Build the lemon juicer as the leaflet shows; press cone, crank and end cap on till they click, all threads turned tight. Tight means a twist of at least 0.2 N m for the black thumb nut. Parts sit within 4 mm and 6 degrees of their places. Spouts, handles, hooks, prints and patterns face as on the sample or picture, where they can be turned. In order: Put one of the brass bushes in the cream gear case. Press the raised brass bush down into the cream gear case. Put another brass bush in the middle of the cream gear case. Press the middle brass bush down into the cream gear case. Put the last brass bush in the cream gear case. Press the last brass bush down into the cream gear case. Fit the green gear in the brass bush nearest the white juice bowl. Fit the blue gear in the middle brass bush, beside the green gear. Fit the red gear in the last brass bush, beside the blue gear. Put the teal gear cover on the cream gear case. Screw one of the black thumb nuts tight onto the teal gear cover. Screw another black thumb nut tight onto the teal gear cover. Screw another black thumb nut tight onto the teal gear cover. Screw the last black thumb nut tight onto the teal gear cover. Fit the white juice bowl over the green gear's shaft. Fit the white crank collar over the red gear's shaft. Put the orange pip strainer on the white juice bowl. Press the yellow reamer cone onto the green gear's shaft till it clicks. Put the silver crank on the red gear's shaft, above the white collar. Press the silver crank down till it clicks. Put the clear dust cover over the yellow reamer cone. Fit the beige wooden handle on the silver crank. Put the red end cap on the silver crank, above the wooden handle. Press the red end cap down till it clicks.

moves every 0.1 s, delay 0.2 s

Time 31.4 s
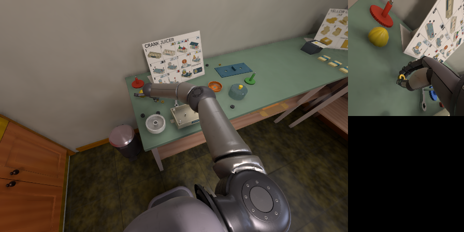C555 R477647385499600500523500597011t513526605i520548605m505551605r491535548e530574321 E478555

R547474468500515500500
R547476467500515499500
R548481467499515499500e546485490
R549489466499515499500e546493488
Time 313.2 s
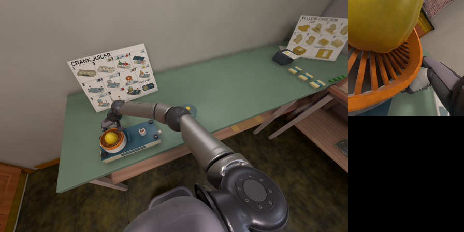C555 R416654332500600500401500489037t513515605i520564605m505564605r492534556e506592311 E478555

hold
Rt500507500i500495500m500495500
hold
Rt500506500i500495500m500495500
Rt500505500i500494500m500495500
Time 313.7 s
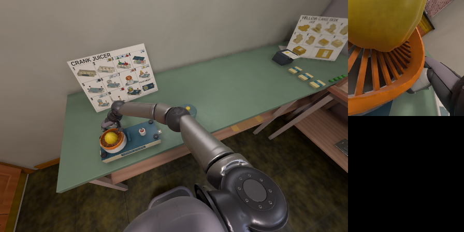C555 R416654332500600500401500489029t513519605i520560605m505560605r492534556e506592311 E478555

Rt500505500i500495500m500495500
Rt500505500i500494500m500495500
Rt500502499i500499499m500499499
Rt501512496i499495498m500495497r500500499
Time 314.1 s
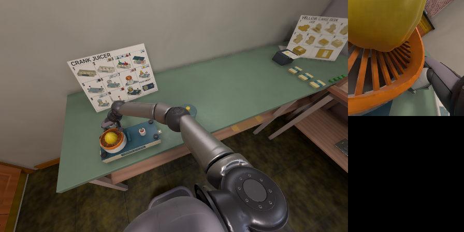C555 R416654332500600500401500489021t513523605i520555606m505556606r492534556e506592311 E478555

Rt502523492i498490497m499490496r500500497
Rt503528488i498486495m499487494
Rt501519493i499490497m500490496
Rt501517494r500500498
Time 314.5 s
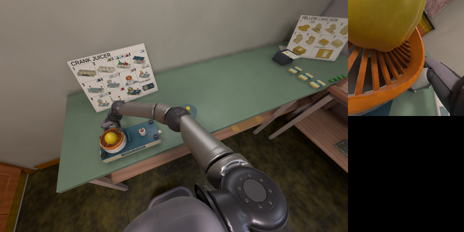C555 R417654332500600500401500489017t513525604i520554605m505556605r492534553e506592311 E478555

Rr500500498
Rm499491497r500500498
hold
Rr500500498
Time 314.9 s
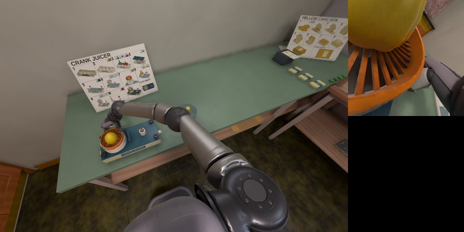C555 R416654332500600500401500489017t513525604i520554605m505556605r492534551e506592311 E478555

R501492499500502501500
R503480499500505501500
R506469499500510500500i498491497r500501498e517479514
R509464497500516500500e522473516
R512462496500520500500t502519493m500490496e526470515
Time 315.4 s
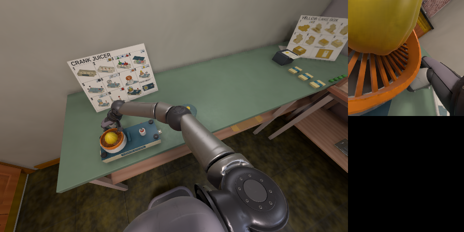C555 R417651332499600500400499493017t512525604i520554605m505556605r492534549e510589314 E478555

R515463495500523500500t503522492i499489497m500488495r500501499
R516463496500523500500t503524490i499488496m500487494
R517464495500523500500t503525490i498487496m500486494
R519465495500523500500
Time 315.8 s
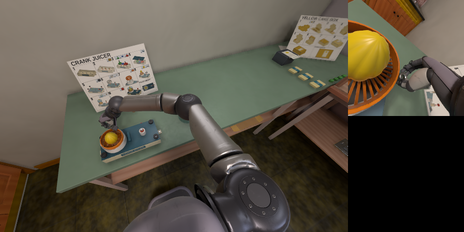C555 R421638331500600500401500516017t512525604i520554605m505556605r492535547e518578318 E478555

R522468495500523500500e519475504
R526474494500524500500e522482504
R531483493500524500500
R535490492500523500500
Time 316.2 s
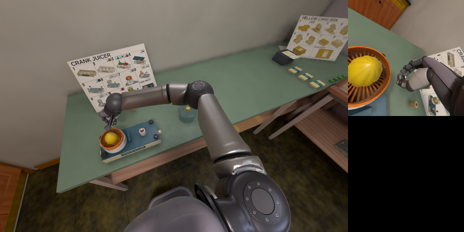C555 R428626330500600501409499542017t512525604i520553605m505555605r492536547e525568320 E478555

R537499492500523500500
R537502492500523500500
R537505492500523500500
R537505492500523500500
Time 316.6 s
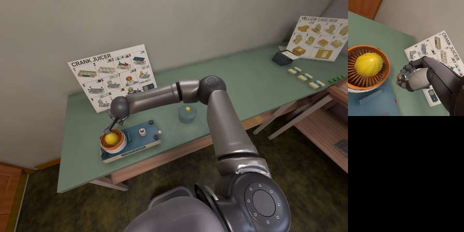C555 R440625328499600501425499566017t512525604i519553605m505555605r492536547e533567321 E478555

R537505492500523500500e520504500
R536505492500522499500
R534505492499521499500
R527503494500517499500
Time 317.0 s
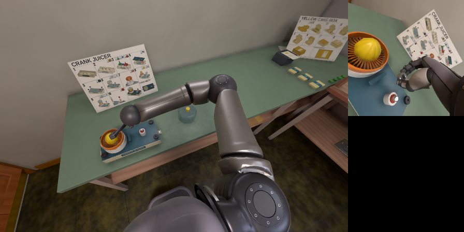C555 R453626326499600501445499584017t512525604i519553605m505555605r492536547e540567321 E478555

hold
hold
R500500499
hold
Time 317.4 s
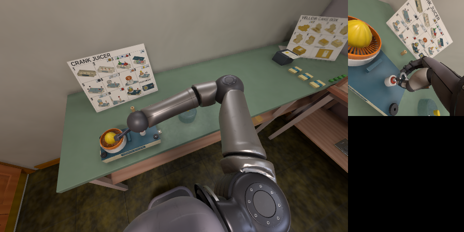C555 R462627324500600501461499592017t512525604i519553605m505555605r492536547e543567321 E478555

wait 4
R499500498t504526489
hold
hold
R499499499
hold
